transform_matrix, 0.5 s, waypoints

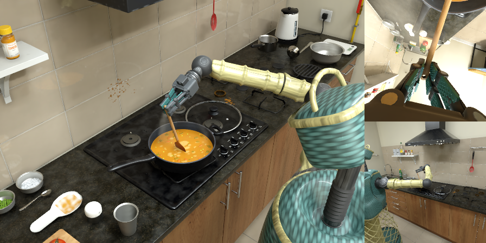R 636 -463 325, 30 87 -38, -95 32 0, 15. Base. Camera 162 608 1098, 29 -76 -58, -94 -35 -1
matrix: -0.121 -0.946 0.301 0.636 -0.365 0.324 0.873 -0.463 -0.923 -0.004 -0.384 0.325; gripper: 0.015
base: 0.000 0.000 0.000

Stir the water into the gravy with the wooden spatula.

matrix: -0.121 -0.946 0.301 0.632 -0.367 0.324 0.872 -0.477 -0.922 -0.005 -0.386 0.346; gripper: 0.000
